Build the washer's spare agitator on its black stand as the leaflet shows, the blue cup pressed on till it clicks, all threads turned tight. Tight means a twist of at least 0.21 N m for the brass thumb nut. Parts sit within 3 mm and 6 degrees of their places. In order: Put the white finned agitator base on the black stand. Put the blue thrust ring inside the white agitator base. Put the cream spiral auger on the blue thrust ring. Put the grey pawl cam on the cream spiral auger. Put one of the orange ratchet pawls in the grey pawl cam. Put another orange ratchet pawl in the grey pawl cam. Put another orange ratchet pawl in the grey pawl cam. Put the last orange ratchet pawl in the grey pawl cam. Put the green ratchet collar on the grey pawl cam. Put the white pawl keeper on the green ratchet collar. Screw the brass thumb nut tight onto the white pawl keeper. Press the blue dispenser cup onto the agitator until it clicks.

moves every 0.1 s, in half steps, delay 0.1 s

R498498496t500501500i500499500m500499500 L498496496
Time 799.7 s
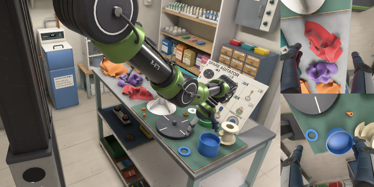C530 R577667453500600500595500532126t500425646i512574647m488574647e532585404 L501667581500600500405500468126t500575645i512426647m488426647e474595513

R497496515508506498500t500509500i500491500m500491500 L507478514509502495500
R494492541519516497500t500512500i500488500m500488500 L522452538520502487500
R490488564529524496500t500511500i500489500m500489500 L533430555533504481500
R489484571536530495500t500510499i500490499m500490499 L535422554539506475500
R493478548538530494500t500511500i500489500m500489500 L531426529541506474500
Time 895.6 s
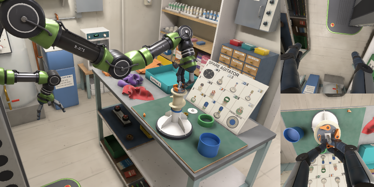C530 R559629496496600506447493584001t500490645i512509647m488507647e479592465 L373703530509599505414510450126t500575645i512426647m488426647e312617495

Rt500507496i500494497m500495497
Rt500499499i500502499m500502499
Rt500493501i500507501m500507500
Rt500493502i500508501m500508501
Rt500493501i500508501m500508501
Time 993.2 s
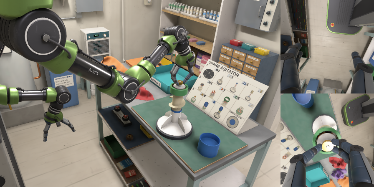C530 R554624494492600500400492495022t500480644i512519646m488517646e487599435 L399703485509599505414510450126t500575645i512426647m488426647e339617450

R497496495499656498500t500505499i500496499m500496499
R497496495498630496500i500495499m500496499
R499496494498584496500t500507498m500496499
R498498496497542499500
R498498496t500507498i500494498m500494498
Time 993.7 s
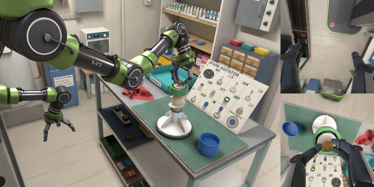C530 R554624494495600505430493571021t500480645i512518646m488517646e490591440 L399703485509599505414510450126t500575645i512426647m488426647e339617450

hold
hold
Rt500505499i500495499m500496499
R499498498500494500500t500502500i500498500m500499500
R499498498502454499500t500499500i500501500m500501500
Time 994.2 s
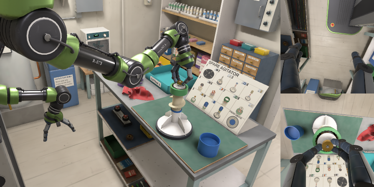C530 R554624494495600505435493576021t500480645i512518647m488517646e491589441 L399703485509599505414510450126t500575645i512426647m488426647e339617450

R500498500502406499500t500498500i500502500m500502500
R500498500500368500500i500502500m500502500
R500498500500352500500t500501500i500498499m500499500
R499498498501346497500t500505499i500495499m500496499
R499498498501352497500t500508498i500493498m500494499
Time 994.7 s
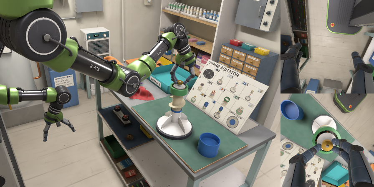C530 R553624495492600500400492504024t500478645i512519647m488517646e487598435 L399703485509599505414510450126t500575645i512426647m488426647e339617450

R502498499503392496500t500508498i500492498m500494499
R502498499501444497500
R501498497502520499500t500507498m500494498
R500498496500586500500i500492498
R500498496500630500500
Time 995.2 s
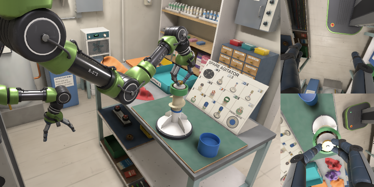C530 R553624494493600498403492476020t500480645i512518646m488516646e487601433 L399703485509599505414510450126t500575645i512426647m488426647e339617450

R500498496499650498500i500493498
R497498495499656498500
R497498495498648496500t500505499i500495499m500496499
R497498495498610496500t500502500i500498500m500499500
R498498496499556498500t500499500i500501500m500501500
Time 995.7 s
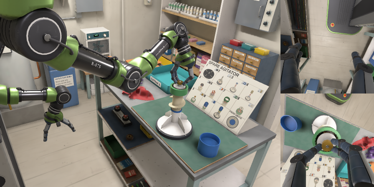C530 R554624494495600505427493568021t500479645i512518647m488516646e490591440 L399703485509599505414510450126t500575645i512426647m488426647e339617450

R499498498500478500500t500498500i500502500m500502500
R499500498500414500500t500498500i500503500m500503500
R500500500500372500500
R500498500499352498500i500499500m500500501
R500498500501346497500t500504499i500496499m500497499
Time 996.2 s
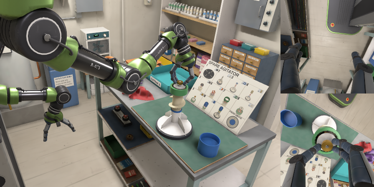C530 R553624495492600502404492525027t500476645i512520647m488519647e488597436 L399703485509599505414510450126t500575645i512426647m488426647e339617450

R502498499501352497500t500508498i500493498m500494498
R502498499501392497500t500509498i500492498m500493498
R502496499501444497500t500508498
R501496497502520499500i500493498
R500498496502586499500m500493498
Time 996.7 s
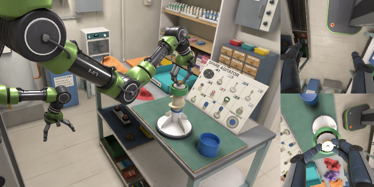C530 R554624494493600497407492463021t500480645i512518647m488517646e487601432 L399703485509599505414510450126t500575645i512426647m488426647e339617450

R500498496502630499500
R500498496499648498500
R497496495499654498500
R497496495499650498500t500505499i500495499m500496499
R497496495498610496500t500502500i500499500m500499500
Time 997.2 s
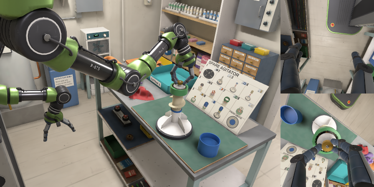C530 R553624494493600505417492555020t500479645i512517646m488516646e489594438 L399703485509599505414510450126t500575645i512426647m488426647e339617450

R498496496497556499500t500499500i500501500m500501500
R500498500497480499500t500498500i500503500m500502500
R500500500498416501500t500498500i500504500
R500500500500372500500
R502498499500352500500t500504500i500499500m500498500
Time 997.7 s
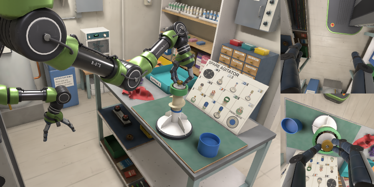C530 R553624495493600503411492545026t500477645i512521647m488519647e488594438 L399703485509599505414510450126t500575645i512426647m488426647e339617450

R499498498502346499500t500503499i500497499m500498499
R500496500501352497500t500506498i500495498m500495498
R500498500503390496500t500508497i500493498m500494498
R502498499503444496500
R500498496502520499500
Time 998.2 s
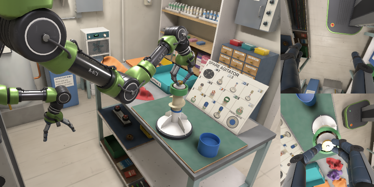C530 R553624495493600497408493461021t500480644i512519646m488517646e487602431 L399703485509599505414510450126t500575645i512426647m488426647e339617450

R499498494500586500500i500493498
R499498494500630500500
R500498496500650500500m500494498
R498498496499656498500i500496499
R498498496498650496500
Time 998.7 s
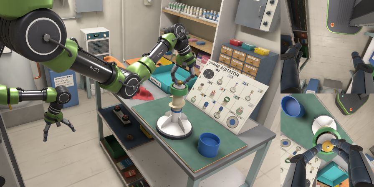C530 R554624494492600502404491526021t500480644i512517646m488517646e487598435 L399703485509599505414510450126t500575645i512426647m488426647e339617450

R498496496496610497500
R497498495497564499500
hold
hold
hold
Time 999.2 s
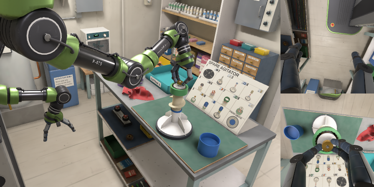C530 R554624494495600506435493576020t500480645i512517646m488517646e490590441 L399703485509599505414510450126t500575645i512426647m488426647e339617450

hold
R499498498500502500500t500503499i500498499m500497499
R499498498500496500500t500499500i500499500m500499500
R499498498500454500500t500498500i500502500m500502500
R500498500500404500500t500498500i500503500m500503500
R500498500500366500500
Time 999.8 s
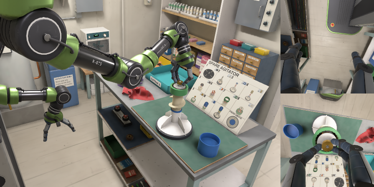C530 R554624494494600505427493567024t500478645i512519646m488518646e490590440 L399703485509599505414510450126t500575645i512426647m488426647e339617450

R500498500502348499500t500502500i500498500m500498500
R500498500501346497500t500511497i500491498m500491498
R499498498501356497500t500518493i500485495m500485495
R502498499503396496500t500519492i500484494m500485495
R500498500503438496500t500516494i500487495m500488496
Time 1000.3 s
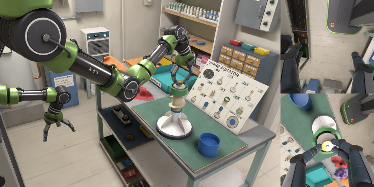C530 R553624495493600497406492468019t500480644i512517646m488516646e487601432 L399703485509599505414510450126t500575645i512426647m488426647e339617450

Rt500517493i500485494m500487495
R501496497502494499500
R501496497500528500500
R500496496500562500500
R500496496500588500500
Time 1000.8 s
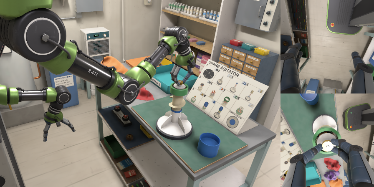C530 R554624495493600498405493469019t500481644i512517646m488516646e487601432 L399703485509599505414510450126t500575645i512426647m488426647e339617450

R500496496500596500500
R500496496499572498500
R499496498499542498500
R499496498
Rt500516494m500485494
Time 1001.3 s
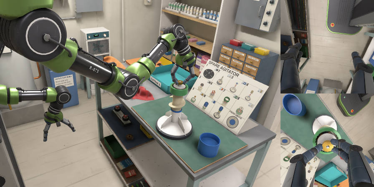C530 R554624494493600501401493512019t500481643i512516646m488516646e487598435 L399703485509599505414510450126t500575645i512426647m488426647e339617450

hold
hold
R499498498500530500500
R498496496500554500500
R498496496500552500500
R499496498499534498500
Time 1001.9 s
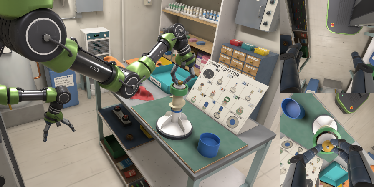C530 R554624494493600502405493529019t500481643i512516645m488517646e488596437 L399703485509599505414510450126t500575645i512426647m488426647e339617450

hold
hold
hold
hold
R499498498500520500500
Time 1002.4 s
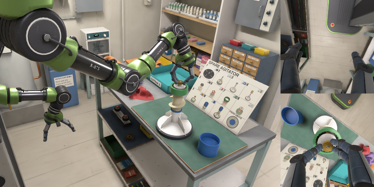C530 R554624494494600502408494538019t500481644i512516645m488517646e488596437 L399703485509599505414510450126t500575645i512426647m488426647e339617450

R499498498500534500500
R499498498500532500500
Ri500487495
hold
hold
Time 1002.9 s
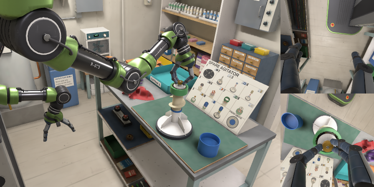C530 R554624494494600503414494551019t500481644i512516645m488517646e488594438 L399703485509599505414510450126t500575645i512426647m488426647e339617450

hold
Rt500512496i500491497m500487495
Rt500504499i500497499m500495499
Rt500499500i500501500m500501500
Rt500498500i500502500m500502500
Rt500497500i500503500m500503500
Rt500496500i500504500m500503500
hold
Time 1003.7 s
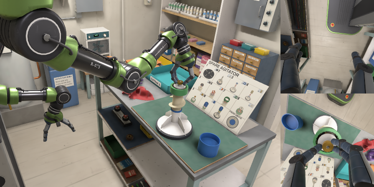C530 R554624494494600503415494552024t500478644i512519646m488520646e489594439 L399703485509599505414510450126t500575645i512426647m488426647e339617450

Rt500500499
Rt500501500
hold
R498498496t500497501i500505500m500505500
R498492496t500487501i500515500m500514500
R500484496t500495501i500506500m500505500
